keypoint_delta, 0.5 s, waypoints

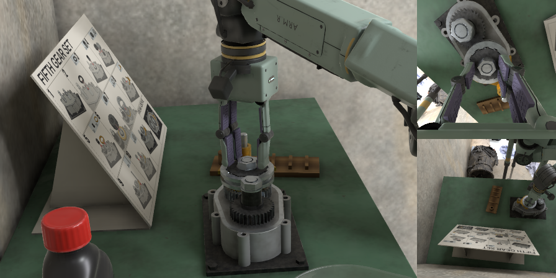R 37 399 881, 0 100 0, -87 0 50, 39. Base. Camera 527, -2 39 92, 100 5 0

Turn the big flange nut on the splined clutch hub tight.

R500501500487500525513500475 B500500500
